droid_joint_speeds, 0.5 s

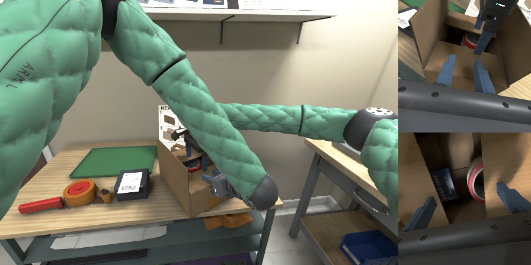R joints 95 25 -95 96 94 -86 125, 789 22 131, 1 0 -100, 82 58 0, 108. L joints 128 -3 -130 123 71 -96 -25, 647 -29 172, 76 52 -40, 57 -82 1, 32. Torso joints 602. Base. Camera 156 -1 572, 90 2 -44, 2 -100 0

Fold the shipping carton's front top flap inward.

[0.00, -0.01, 0.00, -0.01, 0.00, 0.00, 0.00, 0.02, 0.07, -0.17, -0.24, 0.28, -0.11, -0.42, 0.40, 0.70, -0.001, 0.000, 0.000, 0.000]
